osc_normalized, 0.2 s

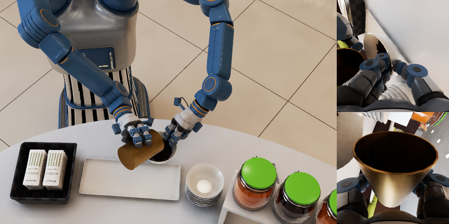R 684 152 173, 95 30 0, -7 23 97, 66, tips 0 -45 115, 15 44 117, -15 43 117. L 612 268 99, 34 -63 -69, -35 60 -72, 0, tips 0 9 114, 15 -10 119, -15 -10 120. Camera 1421 136 1436, -56 8 -82, 11 99 2

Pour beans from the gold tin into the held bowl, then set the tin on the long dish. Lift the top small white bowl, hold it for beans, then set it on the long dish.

[0.009, -0.003, -0.006, 0.027, 0.033, 0.000, 0.11, 0.000, 0.000, 0.000, 0.000, 0.000, 0.000, 0.000, 0.000, 0.000, 0.000, 0.000, 0.000, 0.000, 0.000, 0.000, 1.00, 0.000, 0.000, 0.000, 0.000, 0.000, 0.000, 0.000, 0.000, 0.000]
